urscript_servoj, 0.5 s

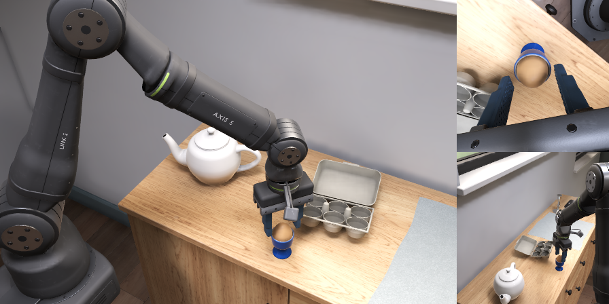R joints 51 32 98 0 50 -101, 327 -374 87, 0 0 -100, -77 64 0, 54. Camera -304 -677 883, 63 43 -65, 52 -85 -5
servoj([0.8836, 0.5599, 1.7140, -0.0016, 0.8677, -1.7573])
rq_move(130)

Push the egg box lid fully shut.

servoj([0.8541, 0.4950, 1.6094, -0.0306, 1.0697, -1.8424])
rq_move(37)
